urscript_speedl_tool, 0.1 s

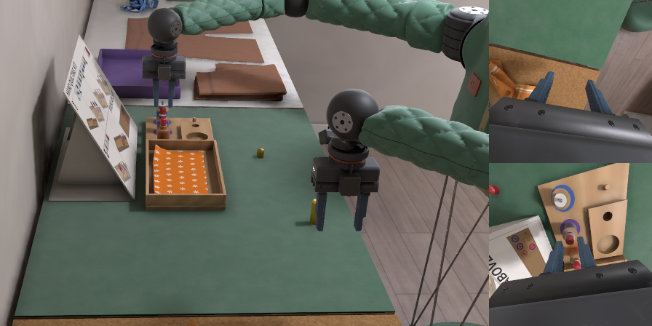R -168 790 2019, 0 100 0, 99 0 11, 26. L 211 709 1270, 0 100 0, 99 0 11, 59. Camera 891, 3 43 90, 100 -6 0

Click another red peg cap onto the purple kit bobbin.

speedl(in_tool([-0.004, -0.010, 0.028, 0.00, 0.00, 0.00]), a=5) # right
rq_move(195) # right
speedl(in_tool([0.000, 0.000, 0.000, 0.00, 0.00, 0.00]), a=5) # left
rq_move(118) # left
